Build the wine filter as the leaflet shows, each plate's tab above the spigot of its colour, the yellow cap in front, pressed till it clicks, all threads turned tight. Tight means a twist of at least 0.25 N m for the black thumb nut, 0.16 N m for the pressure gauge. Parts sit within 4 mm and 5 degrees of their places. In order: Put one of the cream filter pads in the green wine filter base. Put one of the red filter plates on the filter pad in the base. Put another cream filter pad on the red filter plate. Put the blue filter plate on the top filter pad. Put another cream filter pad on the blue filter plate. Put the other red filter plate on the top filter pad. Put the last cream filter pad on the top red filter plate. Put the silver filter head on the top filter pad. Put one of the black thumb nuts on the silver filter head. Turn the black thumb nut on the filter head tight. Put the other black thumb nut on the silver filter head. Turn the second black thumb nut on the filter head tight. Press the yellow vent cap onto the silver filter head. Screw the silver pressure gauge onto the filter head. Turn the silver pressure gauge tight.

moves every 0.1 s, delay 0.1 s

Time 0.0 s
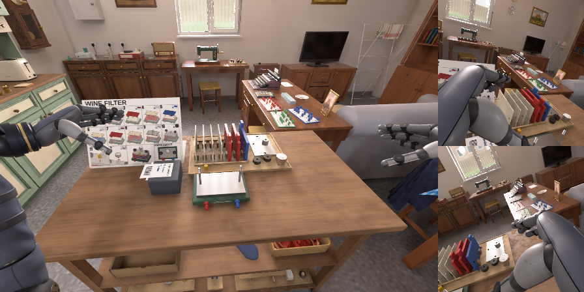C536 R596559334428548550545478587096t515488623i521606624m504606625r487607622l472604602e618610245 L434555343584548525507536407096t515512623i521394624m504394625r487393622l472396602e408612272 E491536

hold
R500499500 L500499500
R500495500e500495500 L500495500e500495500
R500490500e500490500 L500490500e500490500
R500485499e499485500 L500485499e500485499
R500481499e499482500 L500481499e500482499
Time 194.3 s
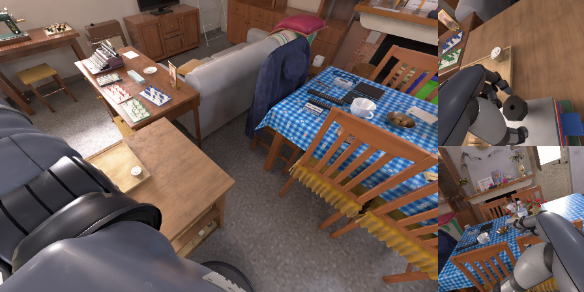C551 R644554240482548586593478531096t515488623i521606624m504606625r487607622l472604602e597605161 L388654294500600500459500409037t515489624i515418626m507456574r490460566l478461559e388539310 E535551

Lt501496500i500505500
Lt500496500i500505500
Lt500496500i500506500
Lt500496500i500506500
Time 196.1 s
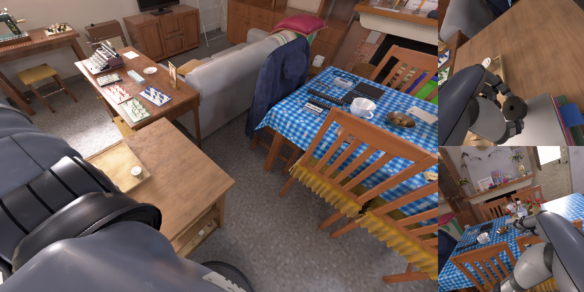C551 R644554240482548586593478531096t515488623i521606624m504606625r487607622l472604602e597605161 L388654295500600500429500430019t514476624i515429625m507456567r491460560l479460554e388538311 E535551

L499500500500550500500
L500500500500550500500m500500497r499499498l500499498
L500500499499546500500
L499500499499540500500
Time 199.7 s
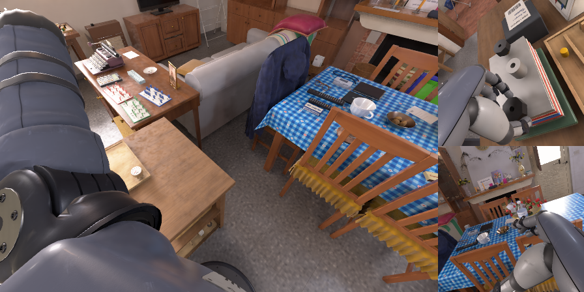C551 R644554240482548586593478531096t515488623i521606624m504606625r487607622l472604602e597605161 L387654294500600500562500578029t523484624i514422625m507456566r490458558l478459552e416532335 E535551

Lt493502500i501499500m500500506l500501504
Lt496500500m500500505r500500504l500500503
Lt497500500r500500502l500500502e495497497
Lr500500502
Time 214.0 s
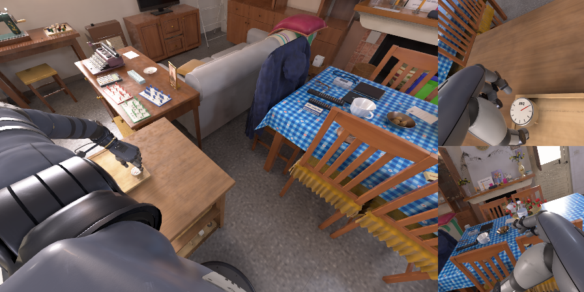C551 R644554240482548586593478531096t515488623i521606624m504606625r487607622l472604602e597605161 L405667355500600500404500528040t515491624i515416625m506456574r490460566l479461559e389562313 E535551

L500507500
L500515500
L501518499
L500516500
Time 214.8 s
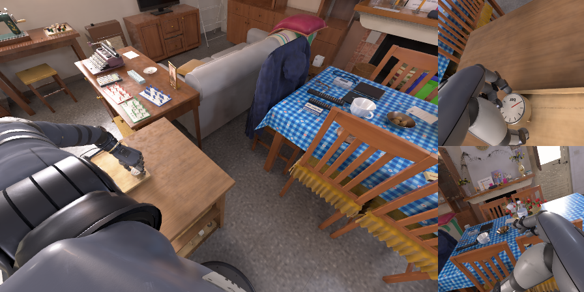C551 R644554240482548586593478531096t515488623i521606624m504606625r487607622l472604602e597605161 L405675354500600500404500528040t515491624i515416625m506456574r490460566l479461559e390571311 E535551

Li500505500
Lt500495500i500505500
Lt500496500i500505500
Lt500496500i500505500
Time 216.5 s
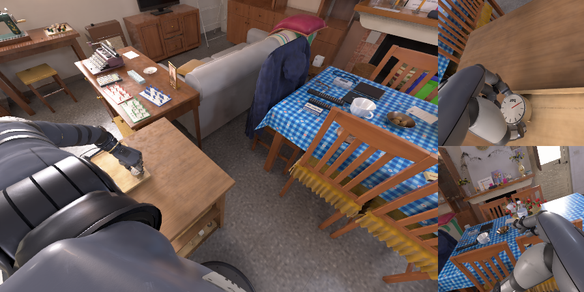C551 R644554240482548586593478531096t515488623i521606624m504606625r487607622l472604602e597605161 L405674354500600500404500528026t515482624i515425625m506456567r491460559l479460554e390569311 E535551

L496473494503495501500
L494472486505491503500
L490477479507488504500m500499498r499499498l500499499
L485482474509486506500
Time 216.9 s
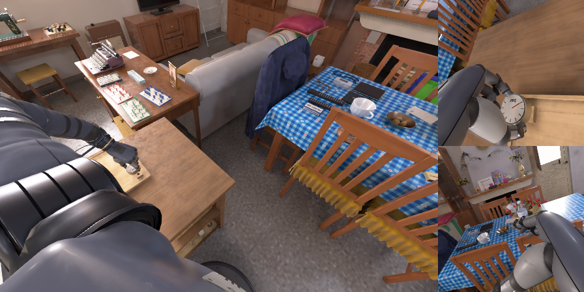C551 R644554240483548586593478531096t515488623i521606624m504606625r487607622l472604602e597605161 L404663351497600505402496519026t515482624i515426625m506456564r491459558l479460552e392545317 E535551

L482484470511486507500
L480484466511486507500r500498499
L478485461509485506500
L477485458507484506500
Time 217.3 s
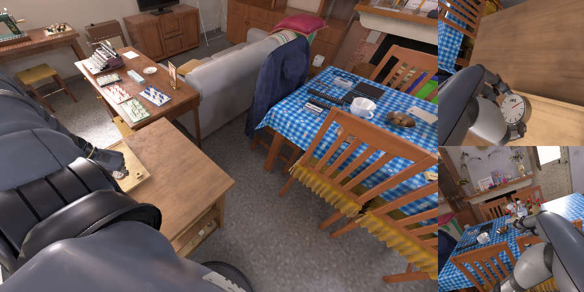C551 R644554240482548586593478531096t515488623i521606624m504606625r487607622l472604602e597605161 L395656338485597518401485497026t515482624i515426625m506455563r490458556l478459551e394529315 E535551

L477484456505484505500
L476483455503483503500
L476483455501483500500
L476483455498483497500
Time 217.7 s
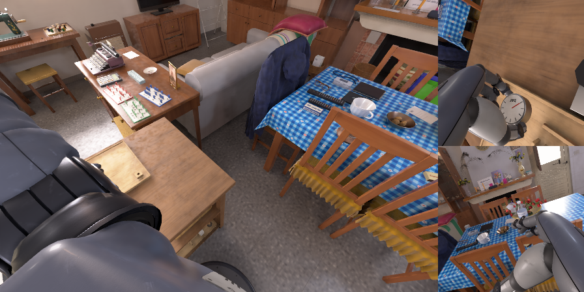C551 R644554240482548586593478531096t515488623i521606624m504606625r487607622l472604602e597605161 L385649319474595519406480472026t515482624i515426625m506455563r490457556l478459551e392522309 E535551

L477484457496484494500
L479485459495485492500
L481487463495486490500
L483489466495486488500
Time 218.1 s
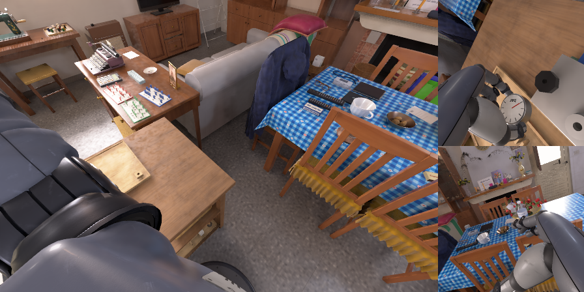C551 R644554240482548586593478531096t515488623i521606624m504606625r487607622l472604602e597605161 L376643301480598509413487452026t515482624i515426625m506455563r490457556l478459551e391524309 E535551

L484492469495487488500
L486496472496488488500
L491501480497490491500
L495506488499492495500
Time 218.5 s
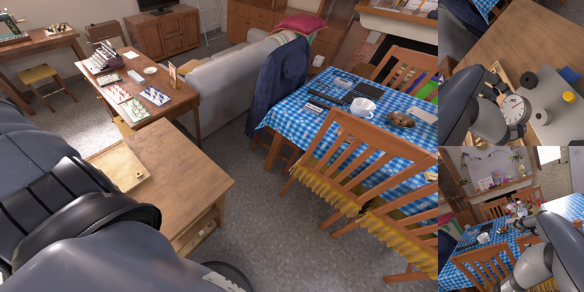C551 R644554240482548586593478531096t515488623i521606624m504606625r487607622l472604602e597605161 L370640288497600501423498437026t515482624i515426625m506455563r490457556l478459551e388535309 E535551

L498505495499495498500
L500502498
hold
hold
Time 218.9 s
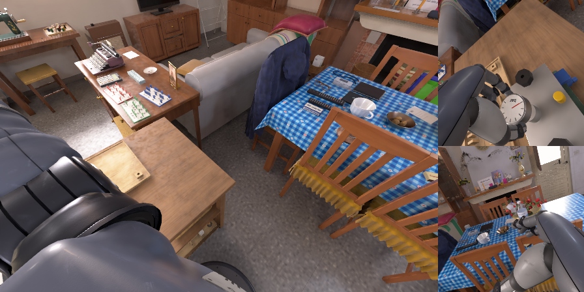C551 R644554240482548586593478531096t515488623i521606624m504606625r487607622l472604602e597605161 L370641285500600500427500432026t515482624i515426625m506455563r490457556l478459551e387538309 E535551

L501503500e501505503
L503506500e501509504
L503505500e500504501
Le500501500
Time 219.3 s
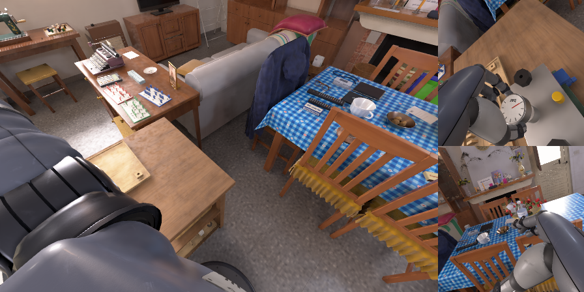C551 R644554240482548586593478531096t515488623i521606624m504606625r487607622l472604602e597605161 L371643285500600499427500432026t515482624i515426625m506455563r490457556l478459551e388540310 E535551

hold
hold
hold
hold
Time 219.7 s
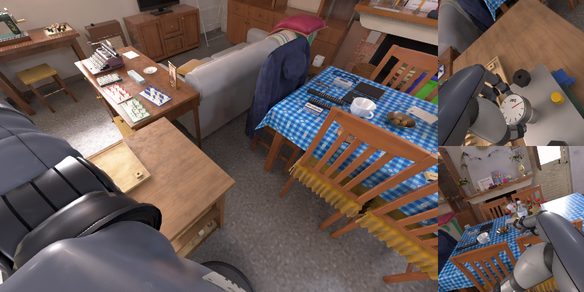C551 R644554240482548586593478531096t515488623i521606624m504606625r487607622l472604602e597605161 L371643285500600499427500432026t515482624i515426625m506455563r490457556l478459551e388540310 E535551

L499503501
L500506501
L500508500
L500509500500501500500
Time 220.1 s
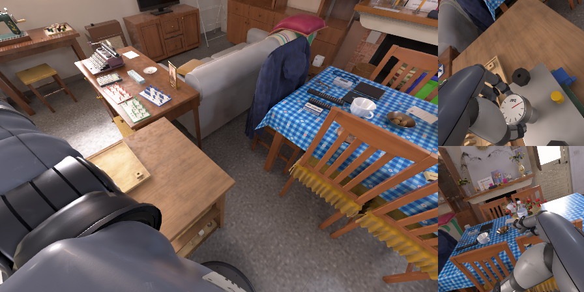C551 R644554240482548586593478531096t515488623i521606624m504606625r487607622l472604602e597605161 L371645286500600499427500432026t515482624i515426625m506455563r490457556l478459551e388542310 E535551

L500506500500505500500
L500502500500509500500
L500502500500513500500
L500502500500516500500
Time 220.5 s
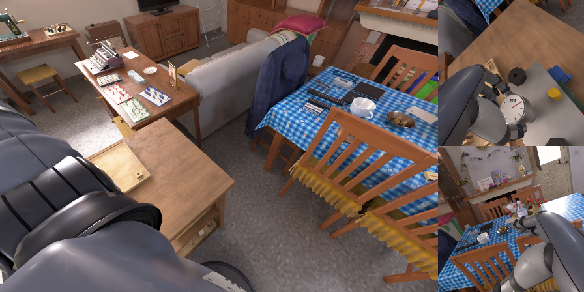C551 R644554240482548586593478531096t515488623i521606624m504606625r487607622l472604602e597605161 L370646286500600500419500441026t515482624i515426625m506455563r490457556l478459551e387542311 E535551

L500502500500518500500
L500502500500518500500
L500502500500518500500
L500502500500517500500
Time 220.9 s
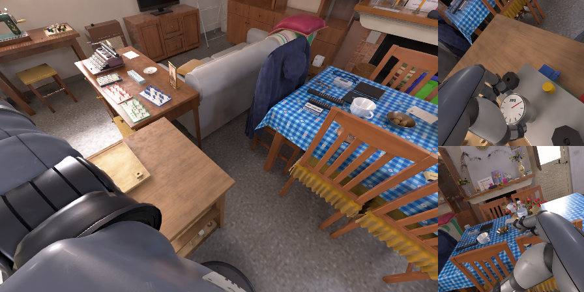C551 R644554240482548586593478531096t515488623i521606624m504606625r487607622l472604602e597605161 L370646286499600500407499464026t515482624i515426625m506455563r490457556l478459551e388541311 E535551

L500502500500514499500
L500502500500510499500
hold
hold
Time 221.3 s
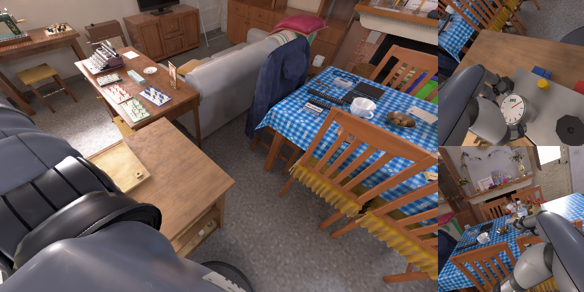C551 R644554240482548586593478531096t515488623i521606624m504606625r487607622l472604602e597605161 L370646286500600500403500477026t516482624i515426625m506455563r490457556l478459551e388540311 E535551

L499502500t501487498i502513498
L497503499t500495499i500504499
L495502499t500501500i500499500
L492502497t500503500i500499500
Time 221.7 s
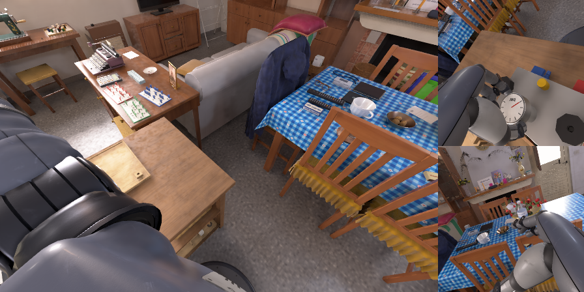C551 R644554240482548586593478531096t515488623i521606624m504606625r487607622l472604602e596605161 L370646285500600500403500478027t516481624i515423625m506455563r490457556l478459551e388541311 E535551

L486499490499495501500t500505500i500499500
L482497482499491501500t500506500i500499500
L485497477500489501500t500510500i501497500m500501505r500502504l500501502
L488498477500488501500m500501506l500502505
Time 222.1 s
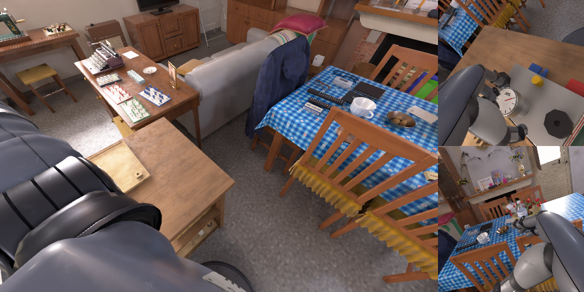C551 R644554240482548586593478531096t515488623i521606624m504606625r487607622l472604602e596604161 L365646279501600500405500467042t515488624i515405625m506456564r490457557l478459552e386547310 E535551

L488498481500488501500i501508500m500500506r500502507l500501504
L487499488500488500500i499510500m500500506r500500504
L486500497500488500500i499510500m500500505r500500504l500500502
L486501505500488501500t499500500m500500504r500500502
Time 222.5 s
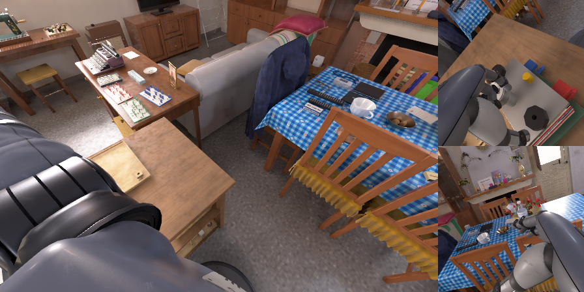C551 R644554240482548586593478531096t515488623i521606624m504606625r487607622l472604602e597605161 L361645274501600499412500452043t516494624i517414625m506456572r490459563l478460556e386555308 E535551

L486501512501488501500i497504500m500500502r500500502
L489501516501487500500i497499500r500500502l501500502
L494501518500487500500i497495500
L500501517500488501500i497492500r500501501
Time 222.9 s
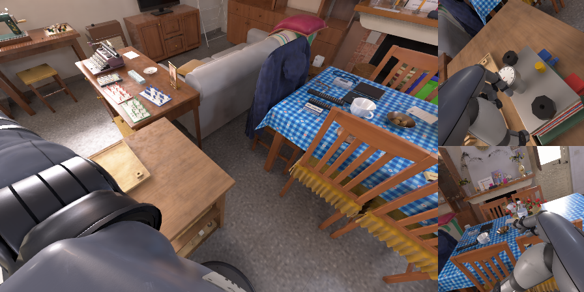C551 R644554240482548586593478531096t515488623i521606624m504606625r487607622l472604602e597605161 L356645279501600500422500437039t515493624i515422625m506456574r490459565l479460558e386557308 E535551

L506501514500492501500i498490500l500500501
L511500510500497500500i499491500
L515499505i501493500
L517500498
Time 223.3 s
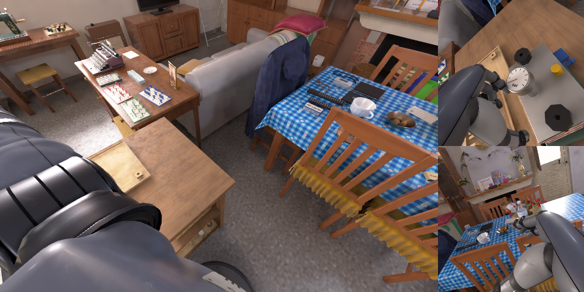C551 R644554240482548586593478531096t515488623i521606624m504606625r487607622l472604602e597605161 L360645284500600500427500432044t515493624i512412625m506456574r490460566l479460559e386551309 E535551

L519500491i503497500
L518499485
L514499480i505506502
L509499477i504510502
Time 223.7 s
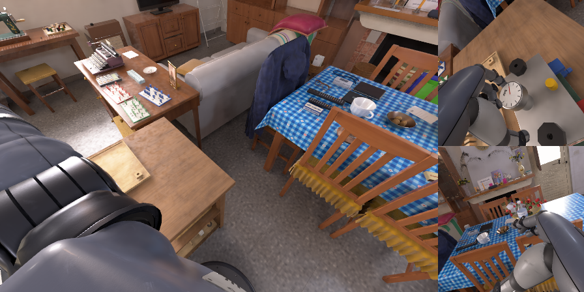C551 R644554240482548586593478531096t515488623i521606624m504606625r487607622l472604602e597605161 L367646280500600500427500432050t515494624i514401624m506456574r490460566l479460559e386549309 E535551

L501500478i503514502
L494500482i501515501
L488500488i500513501
L485500495i499510500
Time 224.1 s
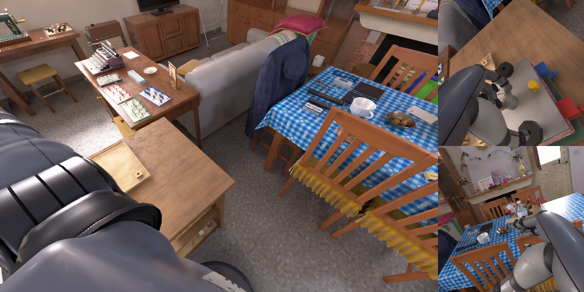C551 R644554240482548586593478531096t515488623i521606624m504606625r487607622l472604602e597605161 L366646273500600500427500432043t515494624i517415626m506456574r490460566l479460559e386555308 E535551

L483501501
L482501507i498501500
L484500513i498497500
L487500517i497494500
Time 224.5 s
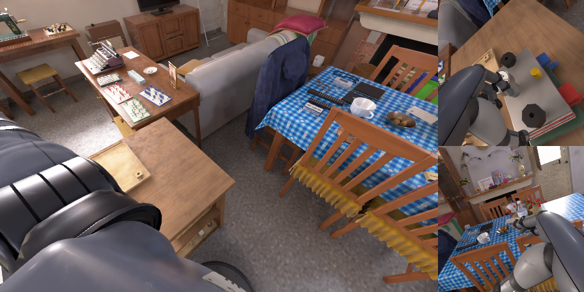C551 R644554240482548586593478531096t515488623i521606624m504606625r487607622l472604602e597605161 L359646275500600500426500432039t515493624i517422626m506456574r490460566l479460559e385558307 E535551

L492501520i497492500
L498501520i498490499
L505501516i499489499
L511500511i500490499
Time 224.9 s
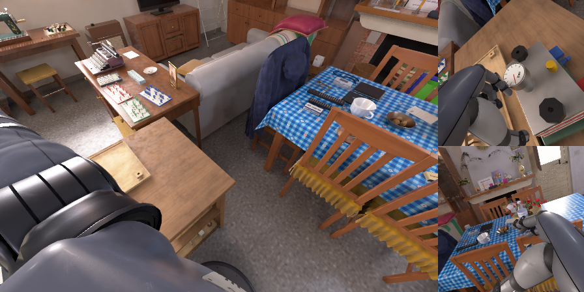C551 R644554240482548586593478531096t515488623i521606624m504606625r487607622l472604602e597605161 L357646282500600500427500432042t515493624i514416625m506456574r490460566l479460559e386555308 E535551

L515500505i500492499
L518500498i501494500
L520499491
L519499485i504501501
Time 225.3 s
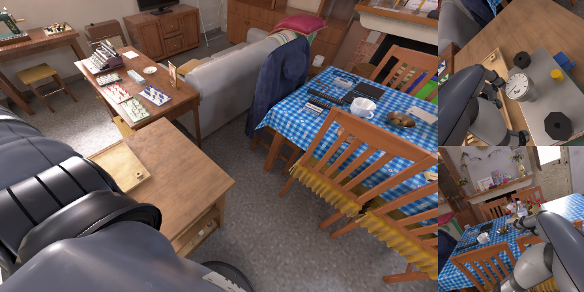C551 R644554240483548586593478531096t515488623i521606624m504606625r487607622l472604602e597605161 L363646283500600500427500432048t515494624i511404624m506456574r490460566l479460559e387550309 E535551

L515499480i505506501
L509499477i504510502
L501499478i503513502
L494500482i501514502
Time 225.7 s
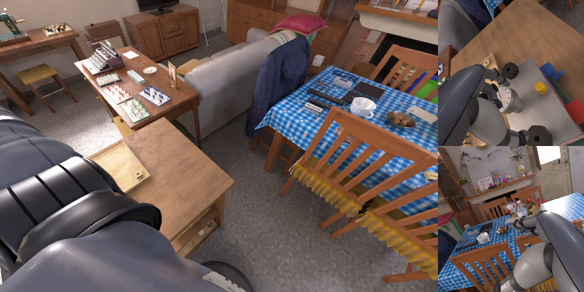C551 R644554240482548586593478531096t515488623i521606624m504606625r487607622l472604602e596605161 L367646276500600500427500432048t515494624i517404625m506456574r490460566l479460559e386552309 E535551

L489501489i500514501
L485501495i499511500
L484500502
L483500507i498501500
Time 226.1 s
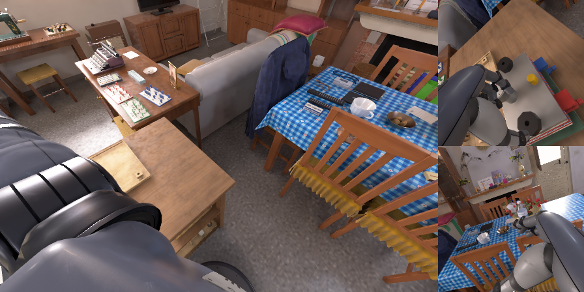C551 R644554240482548586593478531096t515488623i521606624m504606625r487607622l472604602e597605161 L362646273500600500426500432040t515494624i518420626m506456574r490460566l479460559e385557307 E535551

L484500513i498498500
L487501517i497495500
L492501520i497492500
L498501520i497490499
